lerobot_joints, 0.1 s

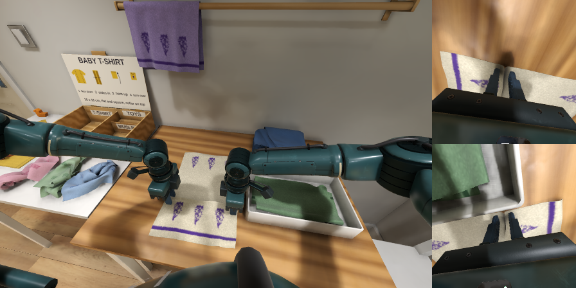R joints 83 12 -107 94 82 -73 -6, 402 6 794, 0 0 -100, -100 0 0, 21. L joints 92 51 -118 112 80 -64 -27, 401 225 794, 0 -1 -100, 100 -1 0, 20. Torso joints 362. Base. Head 10 40. Camera 112 14 1300, 76 13 -64, 17 -99 0
{"right_j1.pos": 83.1, "right_j2.pos": 11.9, "right_j3.pos": -106.9, "right_j4.pos": 93.9, "right_j5.pos": 81.6, "right_j6.pos": -72.5, "right_j7.pos": -5.9, "right_grip.pos": 19, "left_j1.pos": 91.6, "left_j2.pos": 50.5, "left_j3.pos": -118.4, "left_j4.pos": 111.5, "left_j5.pos": 80.3, "left_j6.pos": -64.0, "left_j7.pos": -27.4, "left_grip.pos": 19, "t1.pos": 362.3, "forward.pos": 0.0, "left.pos": 0.0, "turn_left.pos": 0.0, "pan.pos": 9.9, "tilt.pos": 39.9}

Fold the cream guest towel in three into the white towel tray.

{"right_j1.pos": 82.9, "right_j2.pos": 11.8, "right_j3.pos": -106.8, "right_j4.pos": 93.3, "right_j5.pos": 82.0, "right_j6.pos": -72.6, "right_j7.pos": -6.0, "right_grip.pos": 13, "left_j1.pos": 91.4, "left_j2.pos": 50.2, "left_j3.pos": -118.7, "left_j4.pos": 111.3, "left_j5.pos": 80.0, "left_j6.pos": -64.1, "left_j7.pos": -27.1, "left_grip.pos": 13, "t1.pos": 361.9, "forward.pos": 0.0, "left.pos": 0.1, "turn_left.pos": 0.0, "pan.pos": 9.9, "tilt.pos": 39.8}
